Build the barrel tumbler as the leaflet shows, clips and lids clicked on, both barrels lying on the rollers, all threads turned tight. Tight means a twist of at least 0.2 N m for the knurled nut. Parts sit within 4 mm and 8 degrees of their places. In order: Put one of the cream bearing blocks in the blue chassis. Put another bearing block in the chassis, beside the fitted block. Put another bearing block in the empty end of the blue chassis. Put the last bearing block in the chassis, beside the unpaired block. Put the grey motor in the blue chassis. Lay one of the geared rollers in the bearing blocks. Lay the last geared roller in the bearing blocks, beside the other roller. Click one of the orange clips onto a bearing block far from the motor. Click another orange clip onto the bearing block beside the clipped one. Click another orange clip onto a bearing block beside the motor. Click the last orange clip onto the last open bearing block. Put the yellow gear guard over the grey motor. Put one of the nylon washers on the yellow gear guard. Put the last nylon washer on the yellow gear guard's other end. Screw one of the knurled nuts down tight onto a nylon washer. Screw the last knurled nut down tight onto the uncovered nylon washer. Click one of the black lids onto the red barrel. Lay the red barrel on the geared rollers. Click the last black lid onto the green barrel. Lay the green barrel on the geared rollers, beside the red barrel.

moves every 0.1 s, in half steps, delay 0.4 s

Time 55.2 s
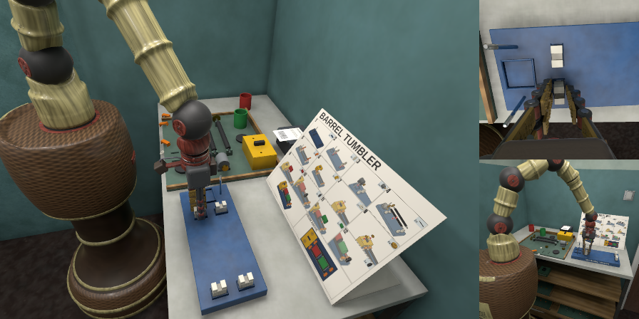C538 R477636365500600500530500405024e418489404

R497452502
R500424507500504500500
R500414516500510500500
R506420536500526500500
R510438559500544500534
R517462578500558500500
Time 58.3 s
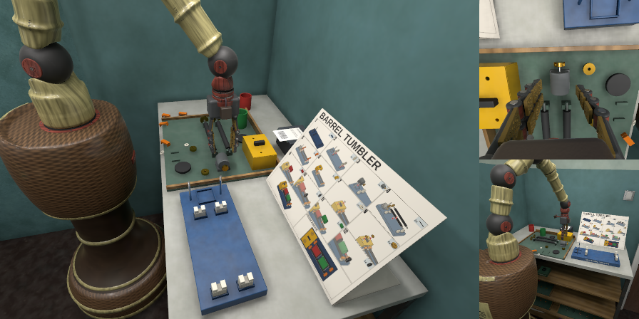C538 R490627425500600500404500473058e419481435

R498522501
R497510502
hold
hold
R497496499500500500473
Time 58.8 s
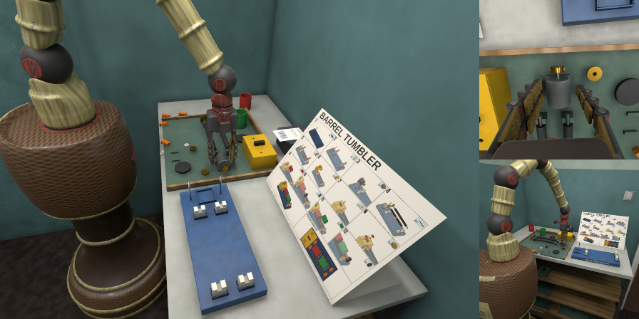C538 R489638425500600500404500474058e424486434

hold
hold
hold
hold
hold
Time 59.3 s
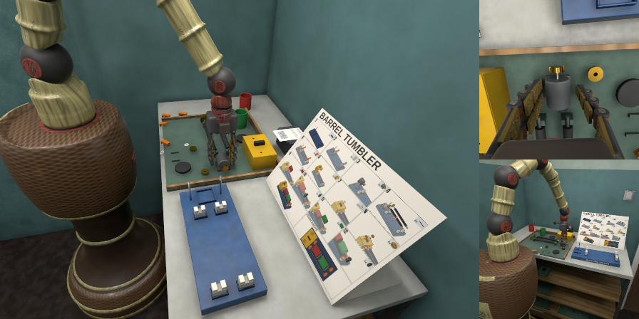C538 R489638425500600500404500474057e424487434

hold
hold
hold
hold
hold
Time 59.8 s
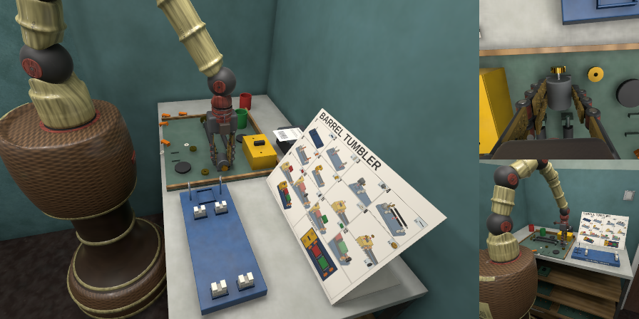C538 R489638425500600500404500474041e424487434

hold
R497498499
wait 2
R497476499
R495454496
R494428478
R488418458
R485422432500498500500
R479436415
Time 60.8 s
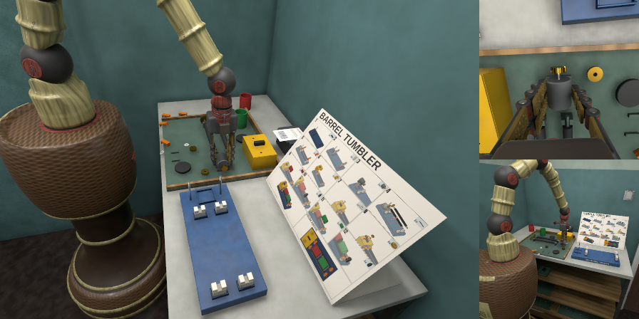C538 R489636425500600500404500474041e422484434

R477444404500498500500
R477442404498498501500
R477440404498496501500
R477444409
R479458419
